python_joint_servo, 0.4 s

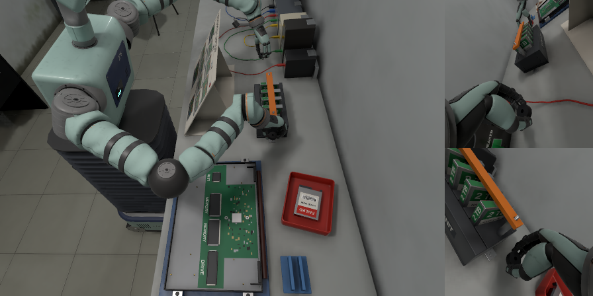R joints 77 51 -64 94 73 -74 72, 614 -123 47, 0 0 -100, 97 25 0, 20, tips 13 22 104, 21 55 105, 5 55 105. L joints 80 75 -78 79 137 -54 -31, 598 319 53, 0 0 -100, -61 80 0, 21, tips 13 -21 105, 21 -54 106, 6 -55 105. Torso joints 192. Base. Camera 532 -664 743, -10 58 -81, 99 4 -9
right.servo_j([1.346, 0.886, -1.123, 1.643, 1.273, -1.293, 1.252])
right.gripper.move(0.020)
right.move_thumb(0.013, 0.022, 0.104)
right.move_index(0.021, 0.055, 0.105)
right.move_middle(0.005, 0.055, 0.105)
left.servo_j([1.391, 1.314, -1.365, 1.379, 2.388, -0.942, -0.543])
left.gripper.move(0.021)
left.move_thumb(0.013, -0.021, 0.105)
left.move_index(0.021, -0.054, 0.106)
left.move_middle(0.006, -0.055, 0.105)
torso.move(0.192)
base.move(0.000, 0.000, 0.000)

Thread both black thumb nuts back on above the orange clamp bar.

right.servo_j([1.444, 0.910, -1.023, 1.535, 1.700, -1.228, 0.535])
right.gripper.move(0.005)
right.move_thumb(0.013, 0.033, 0.101)
right.move_index(0.019, 0.048, 0.103)
right.move_middle(0.005, 0.051, 0.104)
left.servo_j([1.726, 1.393, -1.537, 1.587, 2.120, -0.918, 0.131])
left.gripper.move(0.006)
left.move_thumb(0.014, -0.032, 0.102)
left.move_index(0.019, -0.047, 0.104)
left.move_middle(0.006, -0.050, 0.103)
torso.move(0.194)
